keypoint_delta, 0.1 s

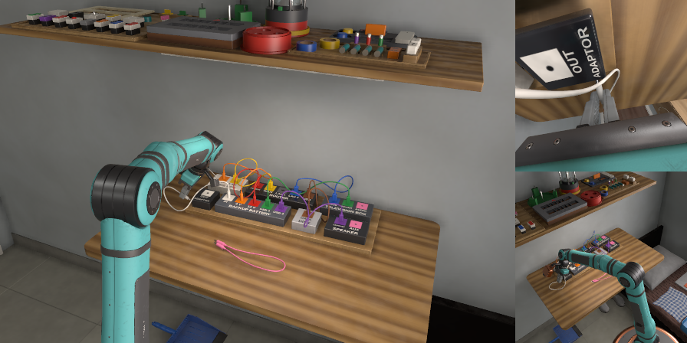R -254 812 1321, -42 89 16, -35 0 -94, 10. Base. Camera 864, 0 48 88, 100 -1 0

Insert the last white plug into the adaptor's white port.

R503500499497499496500499504 B500500500
